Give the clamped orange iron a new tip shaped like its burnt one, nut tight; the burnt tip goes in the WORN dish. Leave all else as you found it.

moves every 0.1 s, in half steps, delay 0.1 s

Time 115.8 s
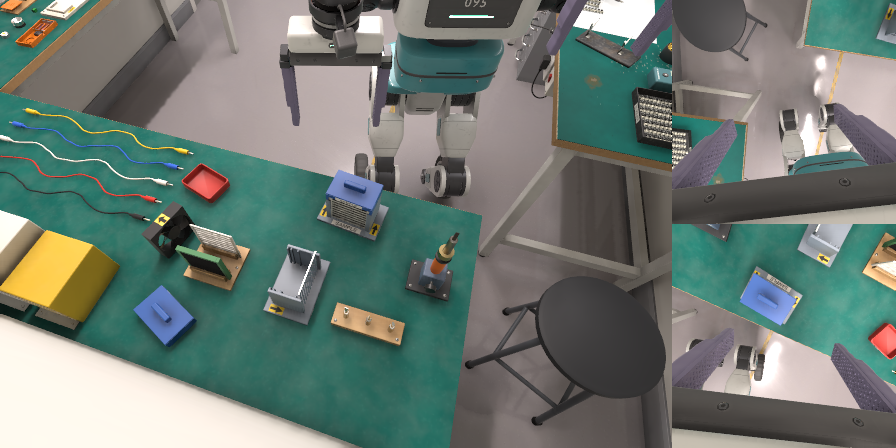C561 R500618369500600500400500503128e476570438 L607596385500600500400500503128e651551441

hold
B504500497
B514500490
B528500480
B542499472
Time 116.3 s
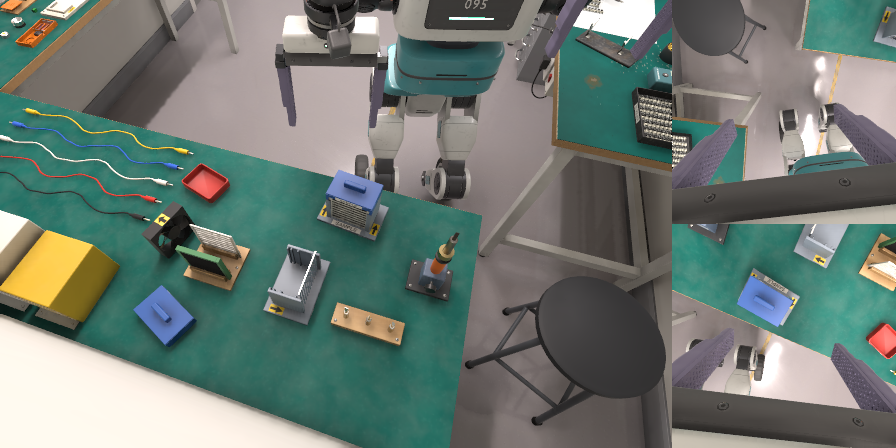C561 R498618367500600500400500505128e475570436 L604596381500600500400500505128e651551438

L498502495 B551498465
R498502499 B556498461
B558498459
B557498460
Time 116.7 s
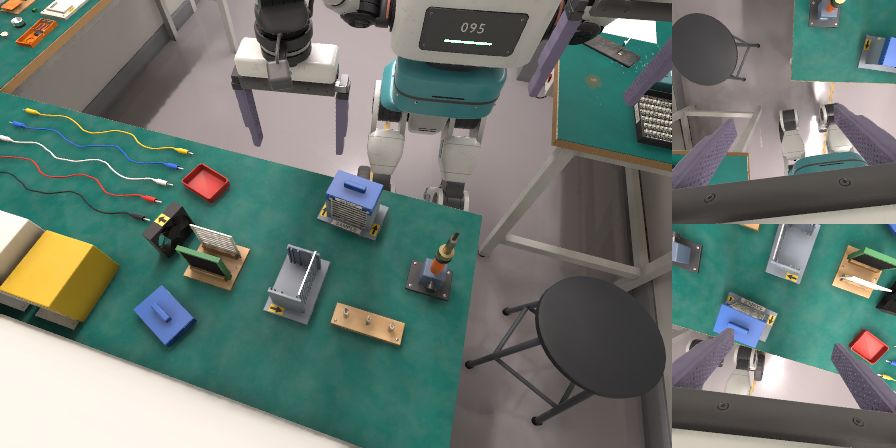C561 R482618354500600500401500516128e468570426 L590596355500600500401500516128e643551409

B552498464
B543498470
B531499478
B517500487
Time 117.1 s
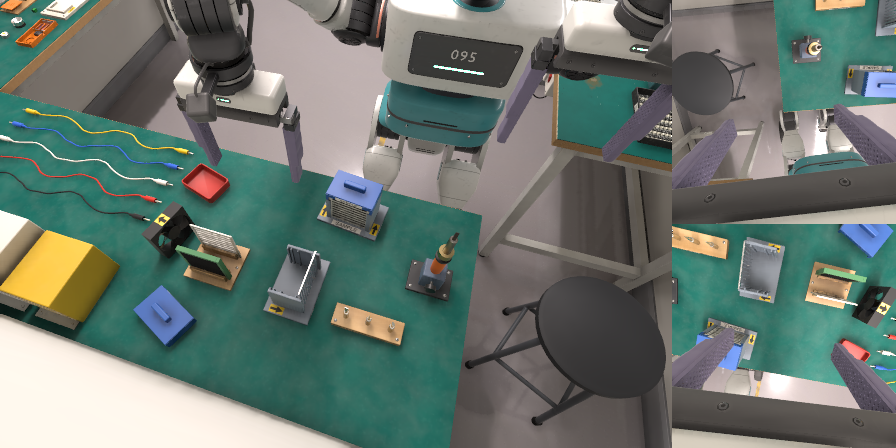C561 R466618343500600500404500527128e459570416 L573596333500600500404500526128e631551379

R502498501 L503498503
hold
hold
R500500500
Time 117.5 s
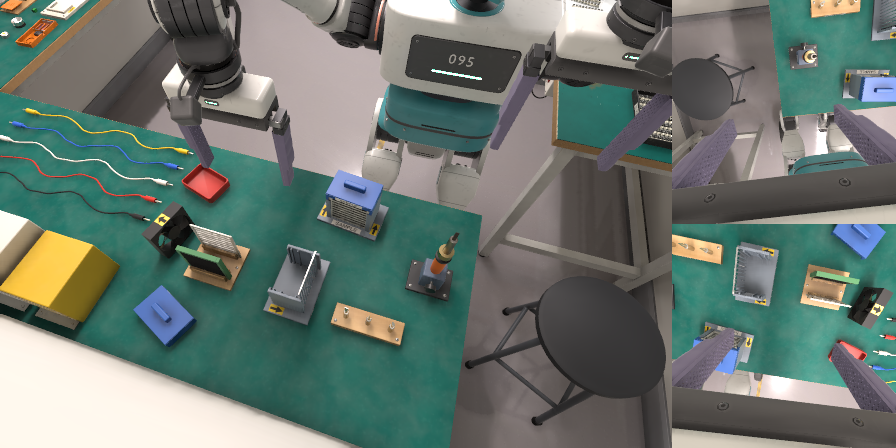C561 R464618342500600500404500528128e458570414 L571596331500600500404500528128e628551374

hold
hold
L491512495500500500460e498508487
L479528488500500500460e494516475
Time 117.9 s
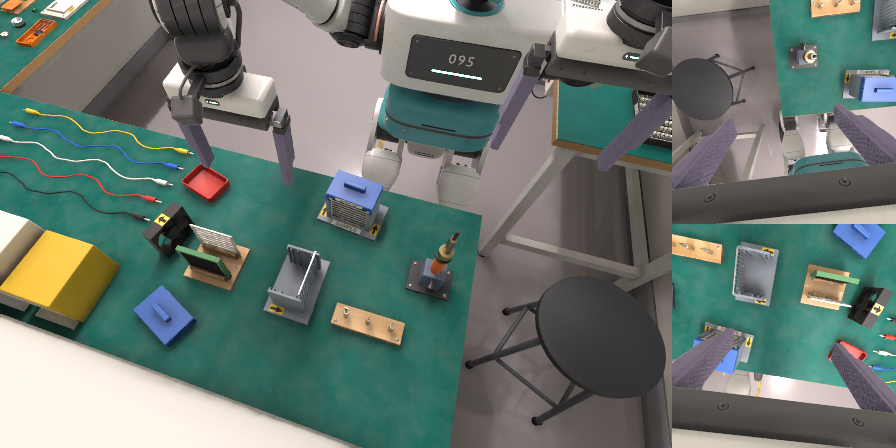C561 R464618342500600500404500528128e458570414 L571596331500600500404500528128e629551374

L463550478500500500460
L450566474500500500460
L443576469500500500470
L441578469
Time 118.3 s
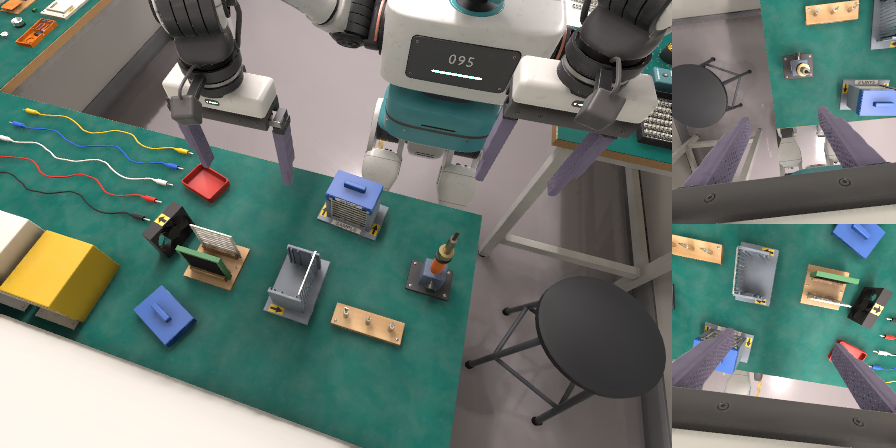C561 R464618342500600500404500528128e458570414 L562608326500600500404500528077e624555368

L445580470
L452584474
L466586482
L481582489
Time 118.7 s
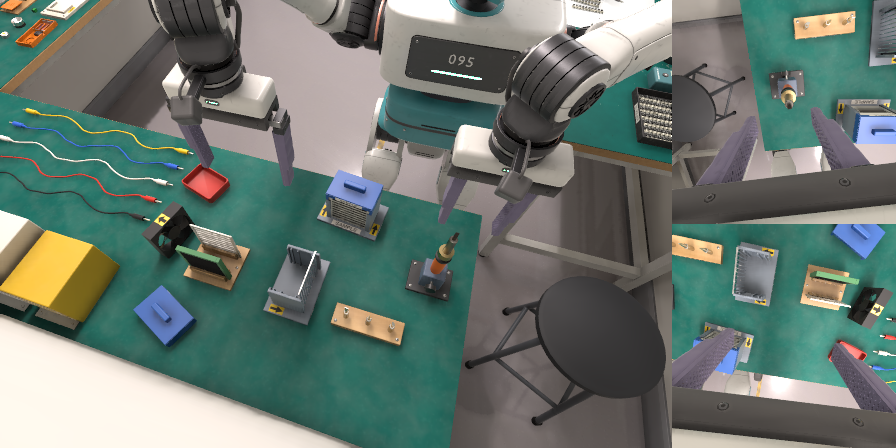C561 R464618342500600500404500528128e458570414 L551627320501600500404500528070e615563360

L491564495
L496544499
L500520500
L500506500
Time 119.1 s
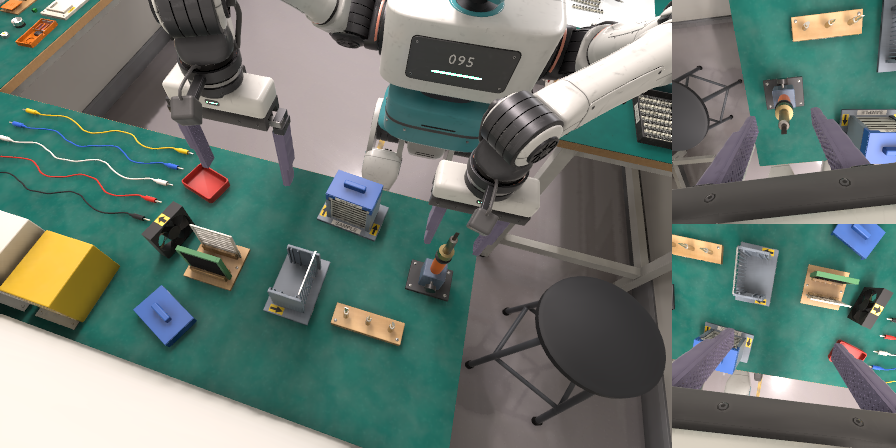C561 R464618342500600500404500528128e458570414 L549640319500600500404500528070e614567356

L500500500
hold
L500500500500500500468
L500508500
L500520500
L502534501
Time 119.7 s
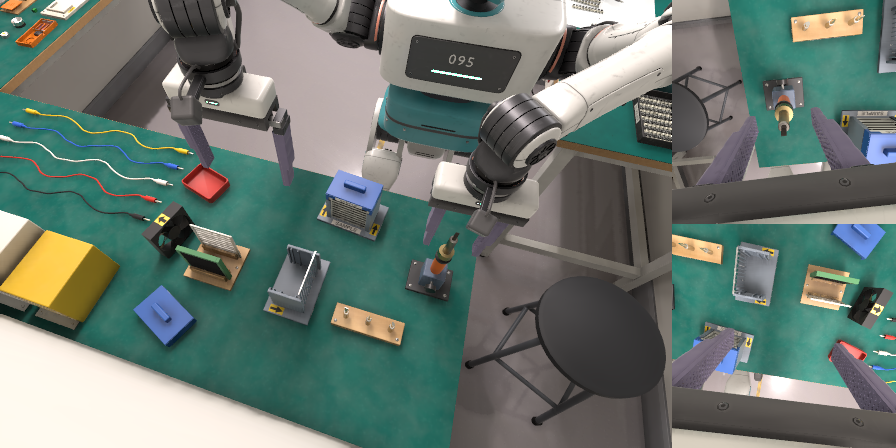C561 R464618342500600500404500528128e458570414 L549641319500600500404500528070e614567355

L502540501
L500534500
L500524500
L500514500
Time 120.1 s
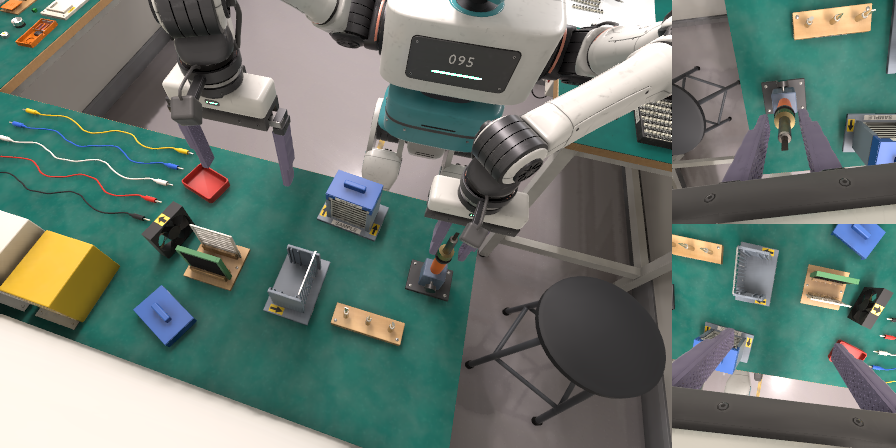C561 R464618342500600500404500528128e458570414 L549648319500600500404500528038e615569353

hold
hold
L499498502500500500462
hold
L500500500
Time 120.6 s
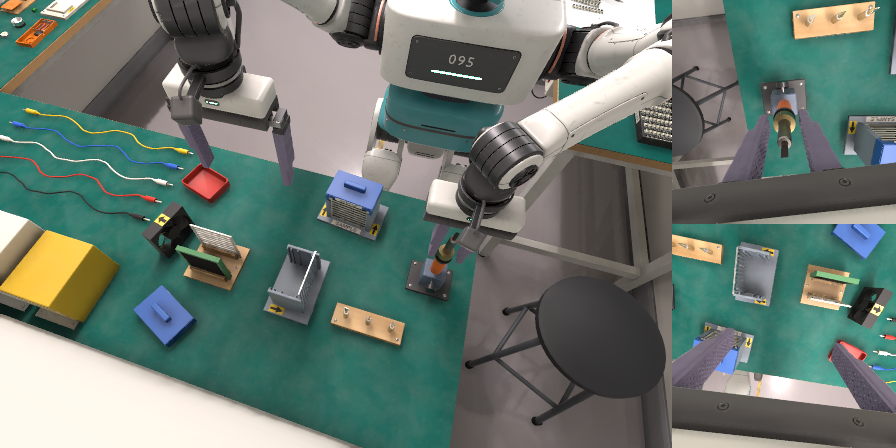C561 R464618342500600500404500528128e458570414 L549650319500600500404500528038e615570353

hold
hold
hold
L500500500500470500500e503504497
L501500498500438500500
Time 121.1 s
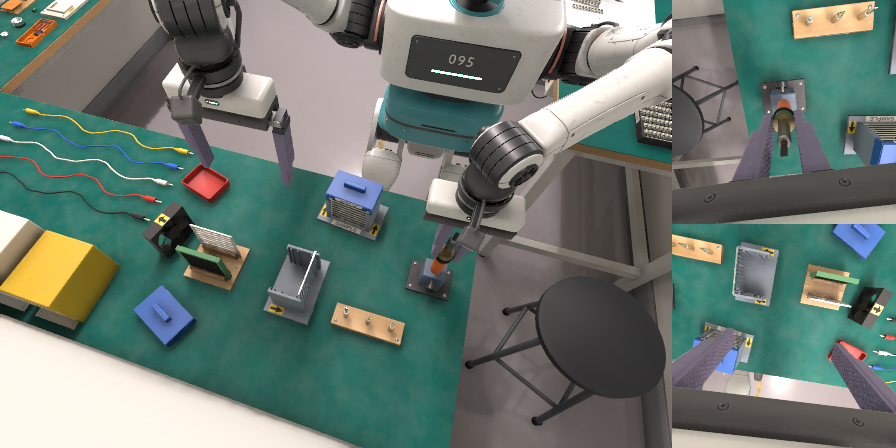C561 R464618342500600500404500528128e458570414 L549650319500600500404500528026e615570353

L501500498500414500500e501500498
L501500498500398500500e503502497
L500500500500394500500
L500500500500392500500e500500500
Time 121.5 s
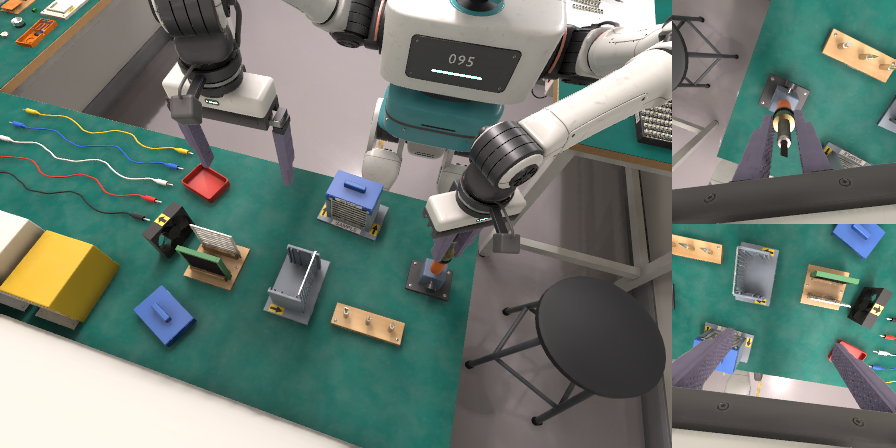C561 R464618342500600500404500528128e458570414 L549650319500600500406500467026e615570352

L500500500500392500500
L501500498500392500500e500500500
L499500497500392500500e504506495
L499500497500392500500e501502498
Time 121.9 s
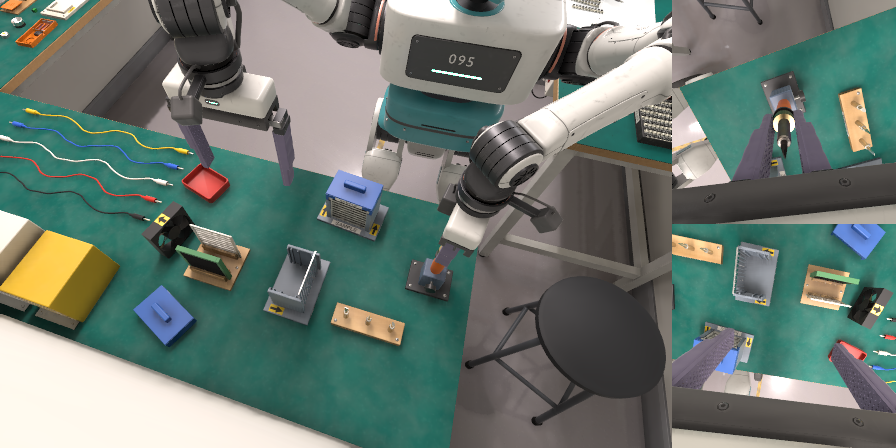C561 R464618342500600500404500528128e458570414 L549650319500600500461500408026e615570353

L499500497500390500500e499500502
L499500497500390500500e500500500
L499500497500392500500
L499500497500392500500e500500500
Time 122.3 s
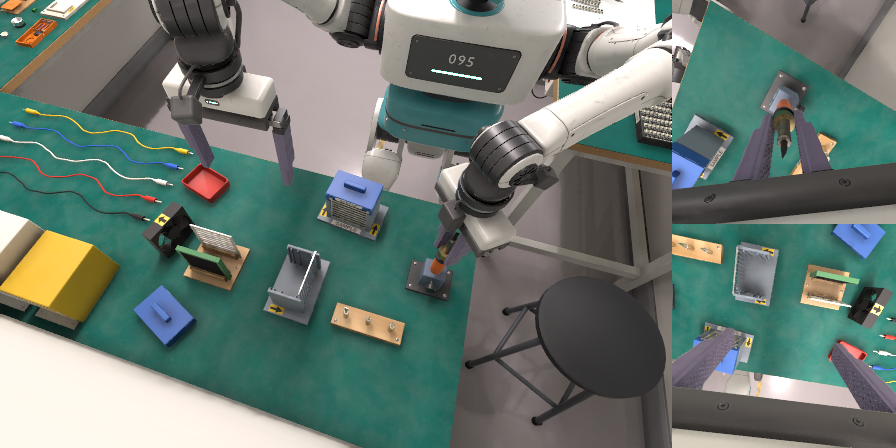C561 R464618342500600500404500528128e458570414 L549650319500600500542500409026e615570353

L499500497500392500500e506508494
L499500497500392500500
L499500497499392502500e502500501
L499500497497390501500e503500499
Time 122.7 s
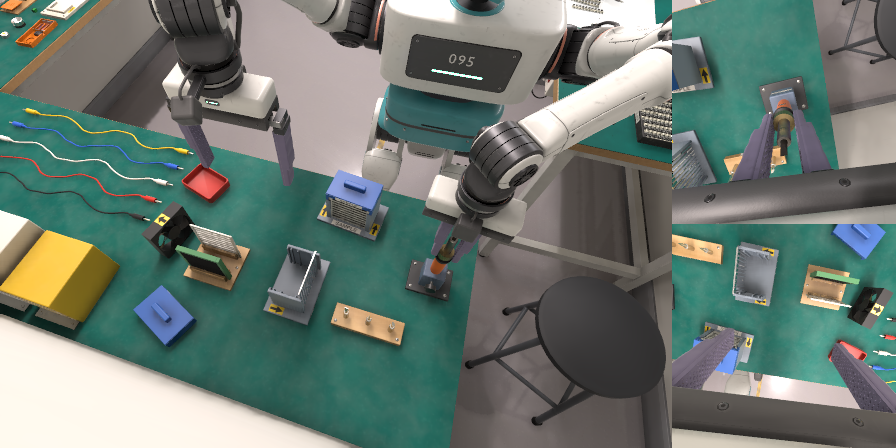C561 R464618342500600500404500528128e458570414 L549650319500600501595500470026e614570353

L501500498500390500500e500500500
L501500498500392500500e501502498
L501500498500392500500e500500500
L501500498500392500500e499498502
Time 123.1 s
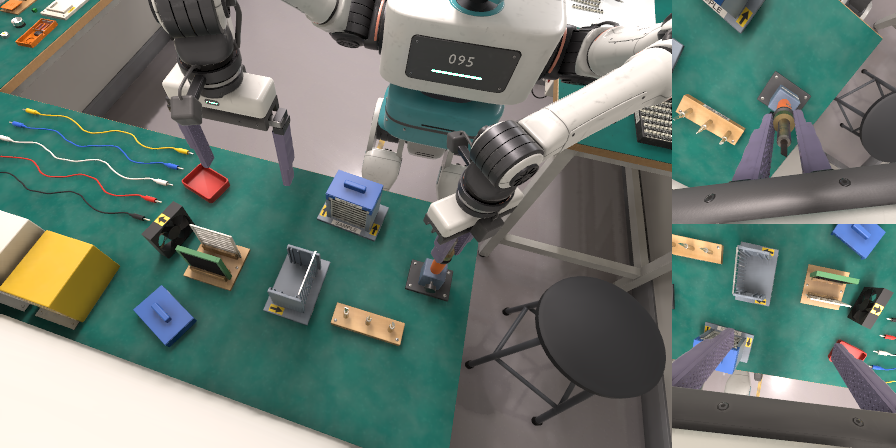C561 R464618342500600500404500528128e458570414 L549650319500600500586500551026e615570353

L501500498500392500500
L501500498500394500510
L501500498500408500507
L501500498500432500500
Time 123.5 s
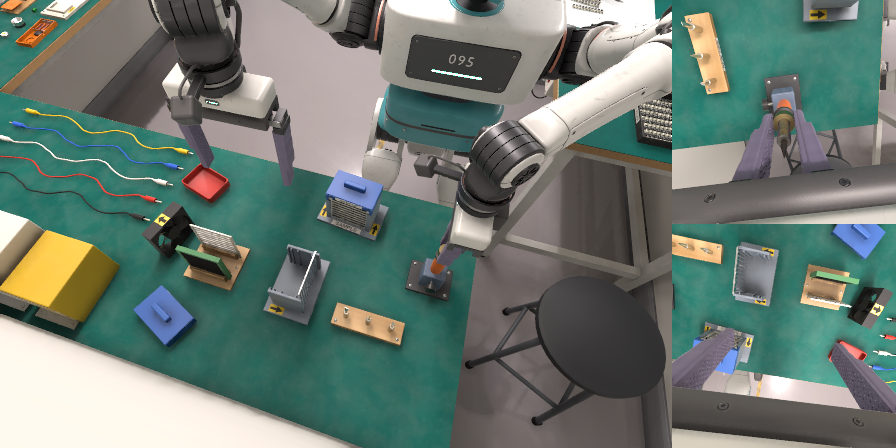C561 R464618342500600500404500528128e458570414 L549650319500600500521500598026e614568355

L500500500500486500500
L500498500500540500500
L500500500501578498500
L500500500500600500500
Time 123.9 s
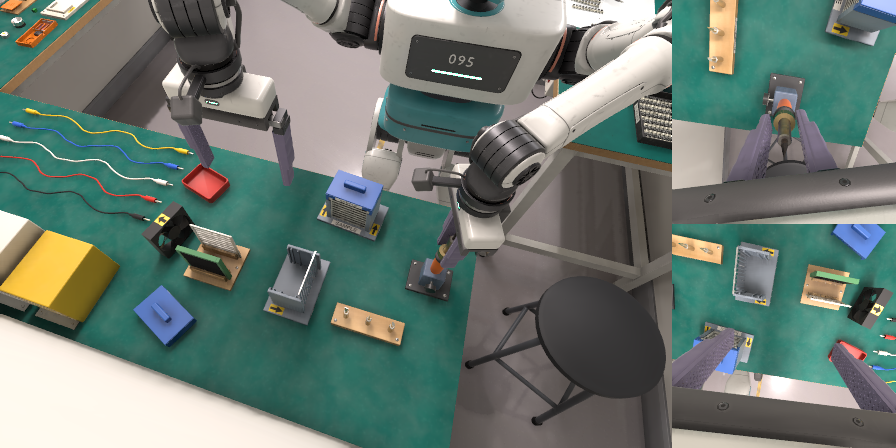C561 R464618342500600500404500528128e458570414 L549650319500600500508500600033e613567356

L500502500500606500500
L500500500498608499500
L498500499500608500500
L500500500500608500500
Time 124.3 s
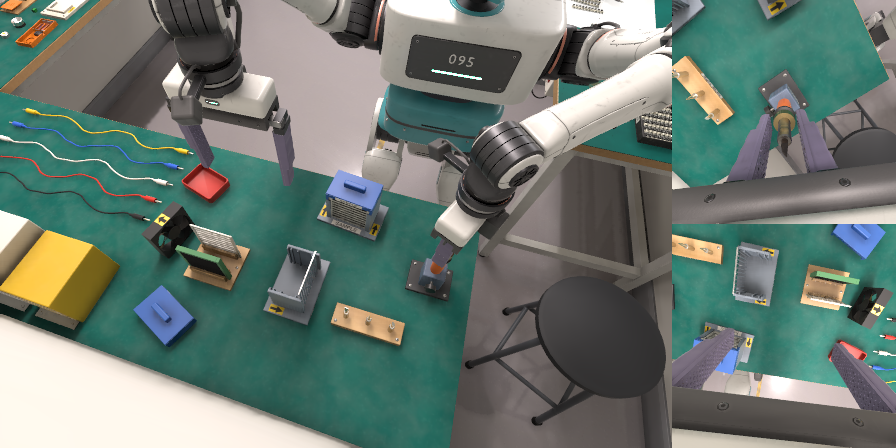C561 R464618342500600500404500528128e458570414 L549650319500600500577500564033e616572351

L502502501500608500500
L500500500500608500500e508516488
L500500500500608500500
L500500500500608500500
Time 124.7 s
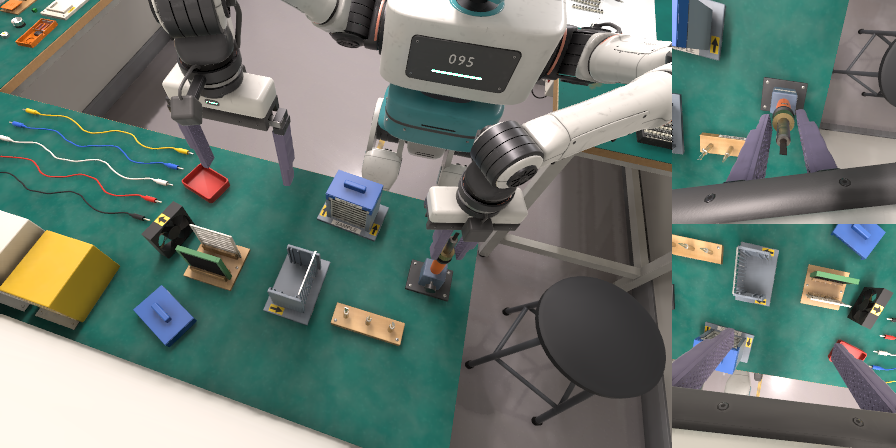C561 R464618342500600500404500528128e458570414 L549650319500600500599500486033e618577347

L500500500500608500500
L500500500500608500500
L500500500500608500500
L500500500500608500500e503514492
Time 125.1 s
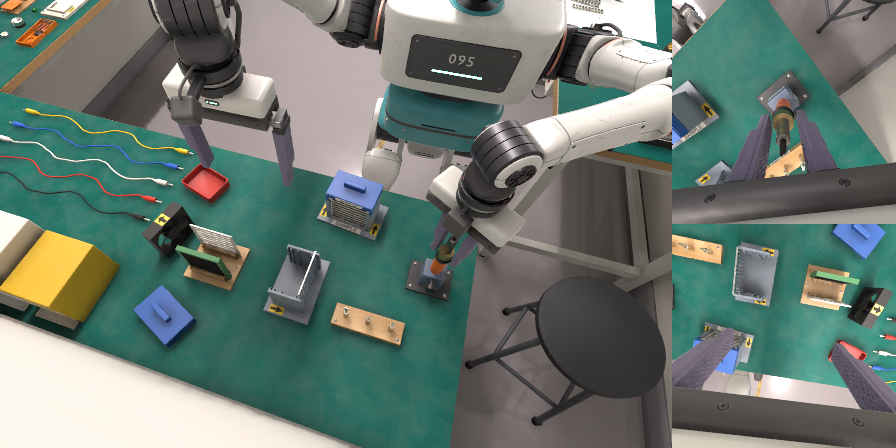C561 R464618342500600500404500528128e458570414 L549650319500600500556500417033e620582344

L500502500500608500500
L500500500500608500500
L500500500500608500500
L500500500500608500500
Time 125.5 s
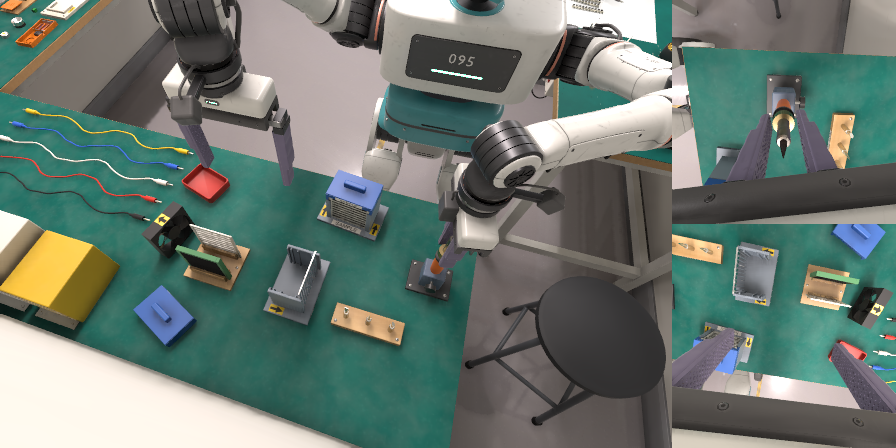C561 R464618342500600500404500528128e458570414 L549650319500600500477500403033e620586342

L500502500500608500500e499512496
L500500500500608500500
L500500500500608500500
L500500500500608500500
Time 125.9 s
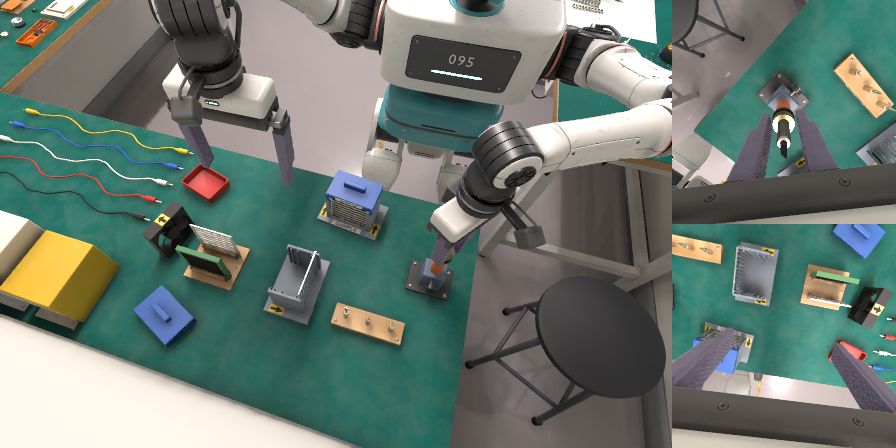C561 R464618342500600500404500528128e458571414 L549650319500600500412500452033e621589341

L500500500500608500500
L500500500498604499467
L500500500498588499500
L500500500501566498500e498504499
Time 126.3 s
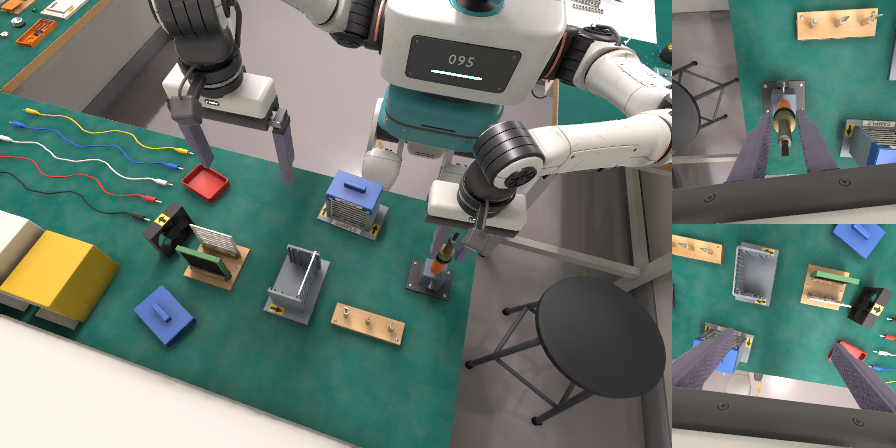C561 R464618342500600500404500528128e458570414 L549650319499600500405500532033e621593339

L500500500501536498500
L500500500500512500500
hold
hold
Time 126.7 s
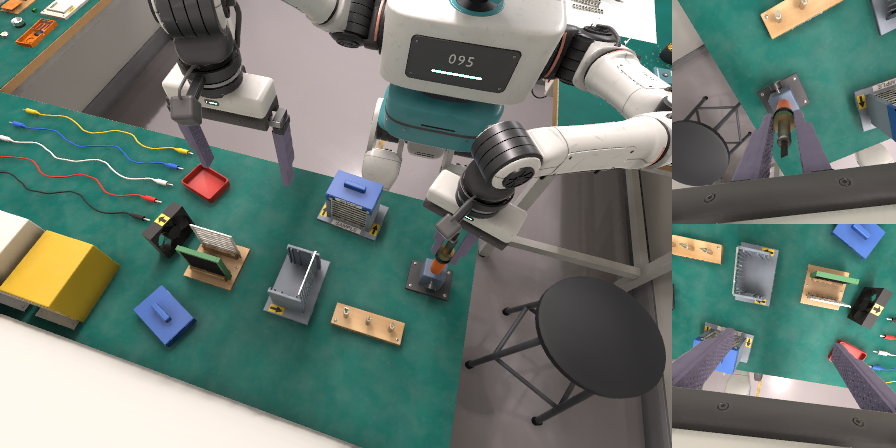C561 R464618342500600500404500528128e458570414 L549650319500600500420500560026e620594339

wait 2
L502500501500484500500
L502500501500462500500
L502500501500432500500
L502500501500406500500
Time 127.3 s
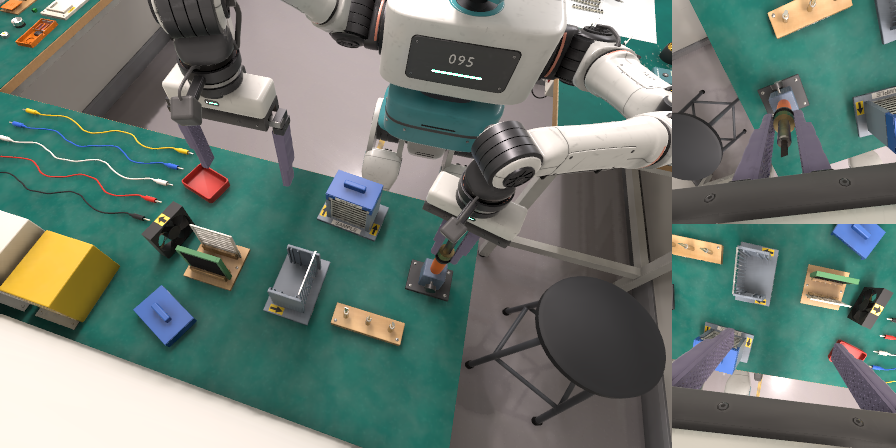C561 R464618342500600500404500528128e458570414 L549650319500600500413500549026e620594339

L500500500500394500500e500482506
L500500500500390500500
L500500500500392500500
L500500500500392500500
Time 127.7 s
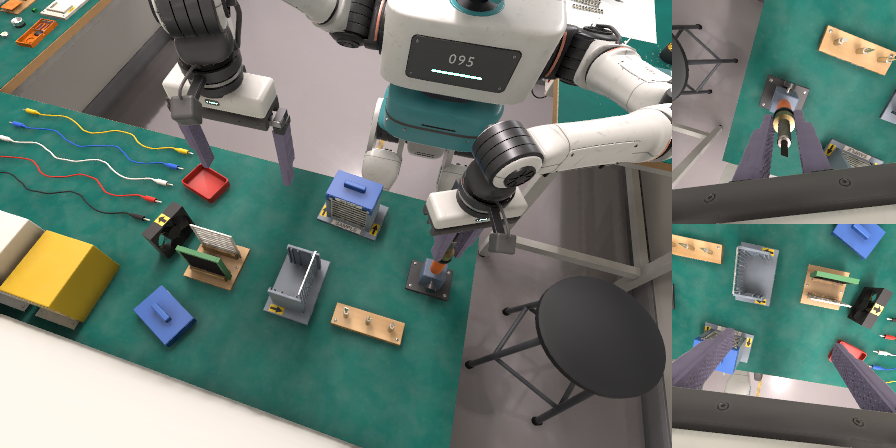C561 R464618342500600500404500528128e458570414 L549650319500600500404500474026e621591340

L500500500500392500500e499480508
L500500500500392500500
L498500499500392500500
L498500499500392500500
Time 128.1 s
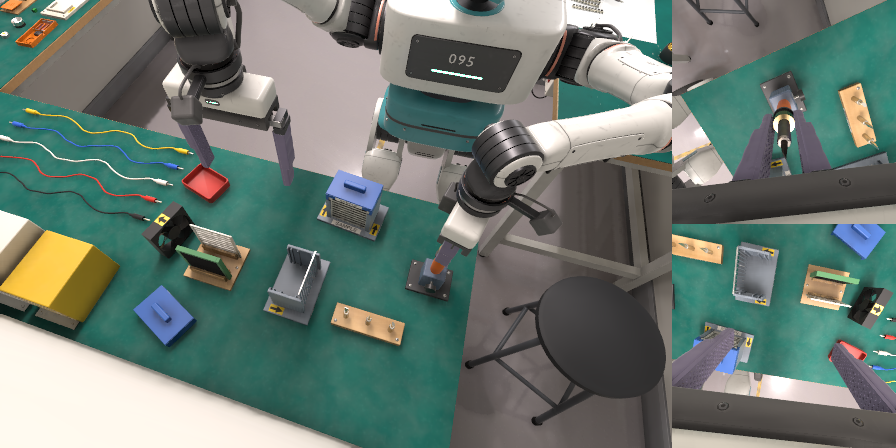C561 R464618342500600500404500528128e458570414 L549650319500600500454500411026e621587342

L498500499500392500500
L498500499500392500500e496478511
L499500497500392500500
L499500497499392502500
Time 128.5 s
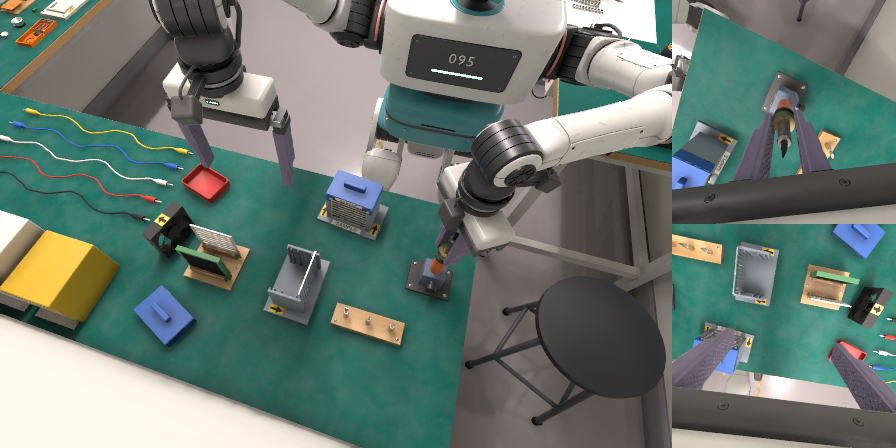C561 R464618342500600500404500528128e458570414 L549650319500600500535500406026e620583344

L499500497499392502500
L499500497500392500500e493478514
L499500497500392500500
L499500497500392500500
